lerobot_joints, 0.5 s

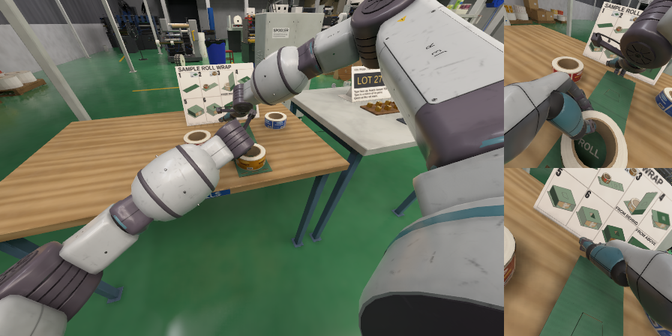R joints -24 134 30 85 68 -36 79, 913 -485 0, 7 -3 -100, 91 -41 8, 0, tips 83 118 98, 33 101 130, 7 105 137. L joints 101 -1 -75 96 21 -83 121, 718 -376 41, 16 -64 -75, -94 -33 8, 14, tips 22 -37 153, 30 -70 155, 6 -73 153. Torso joints 279. Camera 242 -53 437, 59 -48 -65, -63 -77 0
{"right_j1.pos": -23.7, "right_j2.pos": 133.6, "right_j3.pos": 30.2, "right_j4.pos": 84.5, "right_j5.pos": 68.3, "right_j6.pos": -36.2, "right_j7.pos": 78.6, "right_grip.pos": 0, "right_thumb_x.pos": 83.0, "right_thumb_y.pos": 117.7, "right_thumb_z.pos": 97.9, "right_index_x.pos": 33.3, "right_index_y.pos": 100.9, "right_index_z.pos": 129.9, "right_middle_x.pos": 6.6, "right_middle_y.pos": 104.9, "right_middle_z.pos": 137.3, "left_j1.pos": 100.8, "left_j2.pos": -0.9, "left_j3.pos": -74.9, "left_j4.pos": 96.1, "left_j5.pos": 20.8, "left_j6.pos": -83.3, "left_j7.pos": 121.0, "left_grip.pos": 12, "left_thumb_x.pos": 22.0, "left_thumb_y.pos": -36.9, "left_thumb_z.pos": 153.3, "left_index_x.pos": 29.8, "left_index_y.pos": -70.4, "left_index_z.pos": 155.0, "left_middle_x.pos": 5.5, "left_middle_y.pos": -73.0, "left_middle_z.pos": 153.5, "t1.pos": 279.2}

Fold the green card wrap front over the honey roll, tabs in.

{"right_j1.pos": -14.7, "right_j2.pos": 131.0, "right_j3.pos": 29.4, "right_j4.pos": 91.2, "right_j5.pos": 71.3, "right_j6.pos": -41.8, "right_j7.pos": 75.6, "right_grip.pos": 0, "right_thumb_x.pos": 83.0, "right_thumb_y.pos": 117.7, "right_thumb_z.pos": 97.9, "right_index_x.pos": 33.5, "right_index_y.pos": 100.8, "right_index_z.pos": 130.2, "right_middle_x.pos": 6.6, "right_middle_y.pos": 105.5, "right_middle_z.pos": 137.0, "left_j1.pos": 100.8, "left_j2.pos": -1.1, "left_j3.pos": -74.8, "left_j4.pos": 95.9, "left_j5.pos": 21.1, "left_j6.pos": -83.6, "left_j7.pos": 120.7, "left_grip.pos": 0, "left_thumb_x.pos": 22.8, "left_thumb_y.pos": -44.9, "left_thumb_z.pos": 151.4, "left_index_x.pos": 29.8, "left_index_y.pos": -65.5, "left_index_z.pos": 153.0, "left_middle_x.pos": 6.3, "left_middle_y.pos": -71.2, "left_middle_z.pos": 152.7, "t1.pos": 279.0}
